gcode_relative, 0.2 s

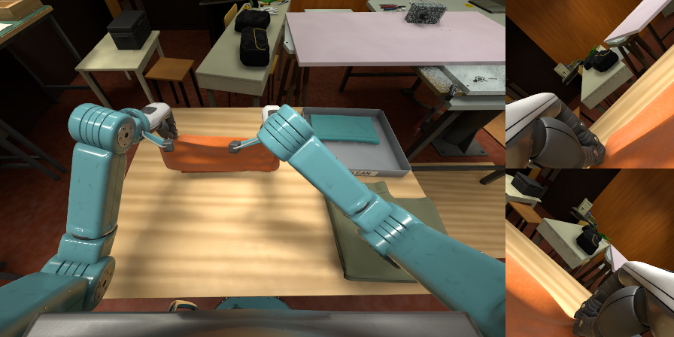R 536 -43 910, 24 -1 -97, 97 -5 24, 0, tips 16 38 125, 22 48 125, 5 47 125. L 546 218 910, 24 -1 -97, -97 4 -24, 0, tips 13 -42 125, 21 -46 124, 7 -52 126. Base. Head 0 55. Camera 160 0 1302, 57 0 -82, 0 -100 0

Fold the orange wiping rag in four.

G4 P0
